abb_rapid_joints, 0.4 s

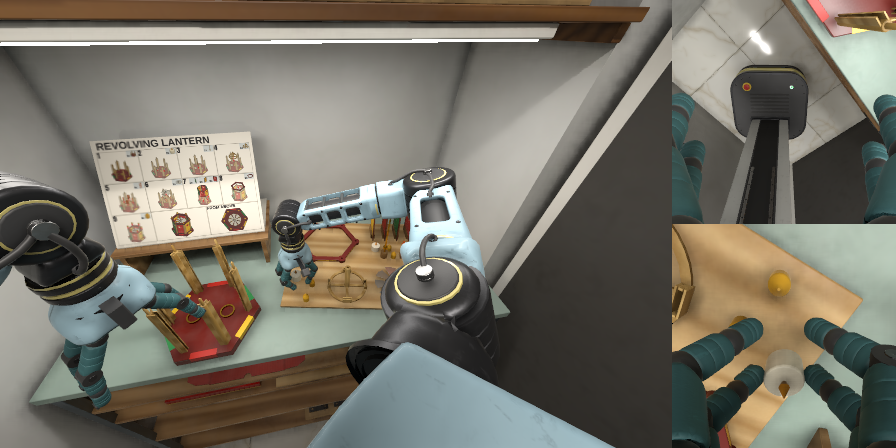R joints 64 81 -83 106 -100 73 148, 410 -401 865, 0 -1 -100, 52 85 0, 26, tips 19 -21 131, 19 21 131, -19 22 131, -19 -22 131. L joints 100 2 -82 84 -81 99 -6, 404 -80 1084, 0 0 -100, 0 -100 0, 112, tips 19 66 131, 19 -66 131, -19 -66 131, -19 66 131. Torso joints 716. Base. Head -60 39. Camera 97 -77 1427, 39 -67 -63, -86 -50 0
T_ROB_R: MoveAbsJ [63.9,81.1,-82.6,106.4,-99.8,73.5,148.0], vmax, fine, tool0;
T_ROB_R: g_MoveTo 25.7;
T_ROB_R: Set_thumb [18.6,-21.0,131.4];
T_ROB_R: Set_index [18.6,20.9,131.1];
T_ROB_R: Set_middle [-18.6,21.9,131.1];
T_ROB_R: Set_ring [-18.6,-21.9,131.1];
T_ROB_L: MoveAbsJ [99.7,1.7,-82.3,84.0,-81.1,98.9,-6.4], vmax, fine, tool0;
T_ROB_L: g_MoveTo 111.7;
T_ROB_L: Set_thumb [18.6,66.1,131.0];
T_ROB_L: Set_index [18.6,-66.1,131.0];
T_ROB_L: Set_middle [-18.6,-66.1,131.0];
T_ROB_L: Set_ring [-18.6,66.2,131.0];
Set_torso [716.4];
Set_base [0.0,0.0,0.0];
Set_head [-59.8,39.2];

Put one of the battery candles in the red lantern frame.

T_ROB_R: MoveAbsJ [65.7,80.1,-81.2,106.9,-98.9,76.7,146.0], vmax, fine, tool0;
T_ROB_R: g_MoveTo 25.8;
T_ROB_R: Set_thumb [18.6,-21.2,131.4];
T_ROB_R: Set_index [18.6,21.3,131.2];
T_ROB_R: Set_middle [-18.6,20.4,130.5];
T_ROB_R: Set_ring [-18.6,-20.4,130.5];
T_ROB_L: MoveAbsJ [99.6,1.8,-82.3,84.0,-81.1,98.9,-6.4], vmax, fine, tool0;
Set_base [-0.1,-0.1,0.0];
Set_head [-59.6,39.2];
